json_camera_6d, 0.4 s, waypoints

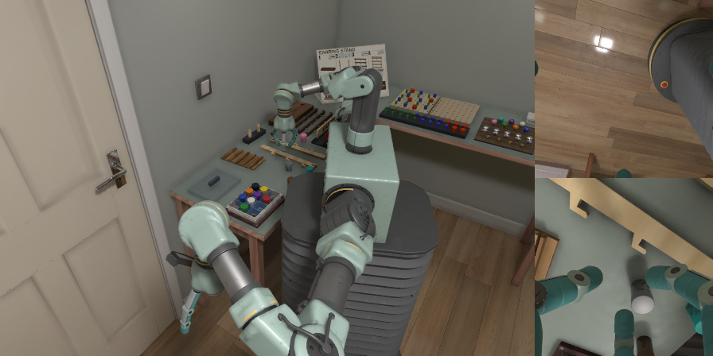R 73 -143 1651, 1 80 60, 83 33 -46, 42, tips 0 -29 147, 25 15 147, -25 15 147. L -105 273 811, 2 80 60, -18 -59 79, 142, tips 0 82 147, 71 -41 147, -71 -41 147. Base. Camera 966, -2 -80 -60
{"right": {"position": [0.073, -0.143, 1.651], "rotation": [0.562, -0.502, 0.657, 0.827, 0.329, -0.456], "gripper": 0.042, "thumb": [0.000, -0.029, 0.147], "index": [0.025, 0.015, 0.147], "middle": [-0.025, 0.015, 0.147]}, "left": {"position": [-0.105, 0.273, 0.811], "rotation": [-0.983, 0.126, -0.133, -0.182, -0.587, 0.789], "gripper": 0.142, "thumb": [0.000, 0.082, 0.147], "index": [0.071, -0.041, 0.147], "middle": [-0.071, -0.041, 0.147]}, "base": [0.000, 0.000, 0.000]}

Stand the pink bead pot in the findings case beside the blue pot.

{"right": {"position": [0.163, -0.235, 1.783], "rotation": [0.701, -0.439, 0.562, 0.713, 0.412, -0.567], "gripper": 0.041, "thumb": [0.000, -0.029, 0.146], "index": [0.024, 0.015, 0.147], "middle": [-0.025, 0.015, 0.147]}, "left": {"position": [-0.106, 0.272, 0.811], "rotation": [-0.983, 0.127, -0.133, -0.182, -0.586, 0.790], "gripper": 0.142, "thumb": [0.000, 0.082, 0.147], "index": [0.071, -0.041, 0.147], "middle": [-0.071, -0.041, 0.147]}, "base": [0.000, 0.000, 0.000]}
